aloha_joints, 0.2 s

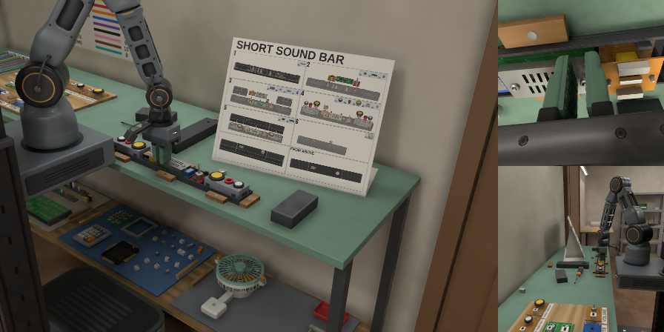R joints 45 23 140 -1 17 132, 263 -203 42, 0 0 -100, -7 100 0, 12. Torso joints 483. Base. Camera -635 -1151 695, 72 52 -46, 60 -80 4
[0.784, 0.399, 2.447, -0.013, 0.296, 2.301, 0.13, 0.483, 0.000, 0.000, 0.000]

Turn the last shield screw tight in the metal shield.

[0.796, 0.405, 2.434, -0.013, 0.302, 1.982, 0.13, 0.483, 0.000, 0.000, 0.000]
